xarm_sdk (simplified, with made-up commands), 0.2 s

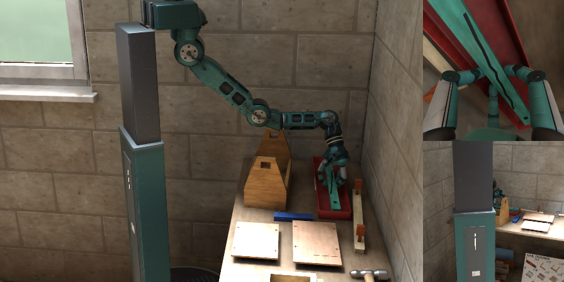R 550 -265 39, 1 1 -100, 1 100 1, 34, tips 0 -24 150, 26 15 152, -19 11 150. Base. Camera -508 -1660 921, 34 86 -38, 93 -38 -1
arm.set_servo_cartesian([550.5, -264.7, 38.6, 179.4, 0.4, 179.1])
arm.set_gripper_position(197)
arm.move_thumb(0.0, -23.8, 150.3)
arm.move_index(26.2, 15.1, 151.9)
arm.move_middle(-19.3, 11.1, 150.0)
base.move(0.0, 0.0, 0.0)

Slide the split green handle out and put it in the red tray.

arm.set_servo_cartesian([550.5, -264.8, 24.3, 179.4, 0.4, 179.6])
arm.set_gripper_position(112)
arm.move_thumb(0.0, -20.8, 148.4)
arm.move_index(12.5, 6.7, 146.4)
arm.move_middle(-12.2, 6.8, 146.8)
base.move(0.1, 0.0, 0.0)
